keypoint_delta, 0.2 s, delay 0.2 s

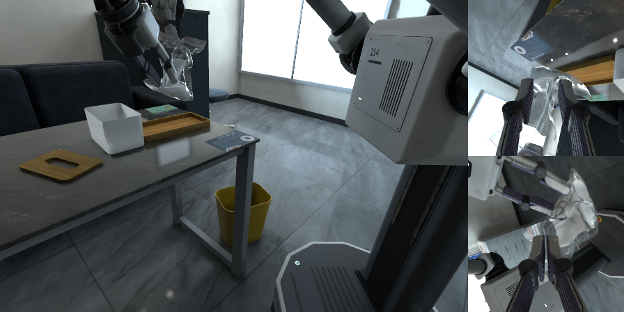R -139 22 615, 31 64 -71, -25 77 59, 2. L -145 90 540, 26 79 56, -96 25 10, 28. Camera 1096, 2 45 89, 100 -4 0

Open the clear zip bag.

R500500500500504502502497497 L496485496497482525506484518
